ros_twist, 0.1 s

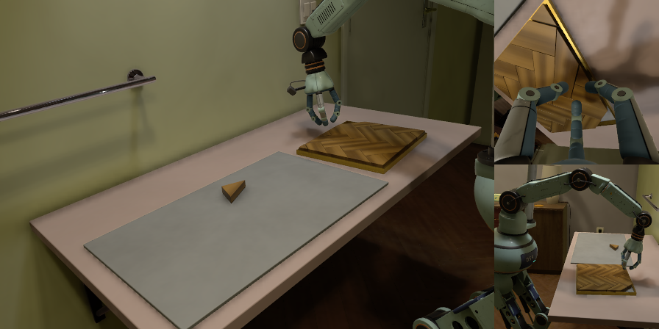R 559 120 71, -23 -7 -97, 79 -59 -14, 30, tips 0 -23 146, 20 12 146, -20 11 146. Base. Camera -490 783 478, 86 -32 -40, -38 -92 -9

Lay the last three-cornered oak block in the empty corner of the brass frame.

twist: {linear: {x: 0.000, y: 0.000, z: 0.000}, angular: {x: 0.00, y: 0.00, z: 0.00}}
gripper: {position: 0.040}
thumb: {thumb_x: 0.000, thumb_y: -0.074, thumb_z: 0.000}
index: {index_x: 0.049, index_y: 0.030, index_z: 0.000}
middle: {middle_x: -0.057, middle_y: 0.040, middle_z: 0.000}
cmd_vel: {linear: {x: 0.000, y: 0.000}, angular: {z: 0.00}}
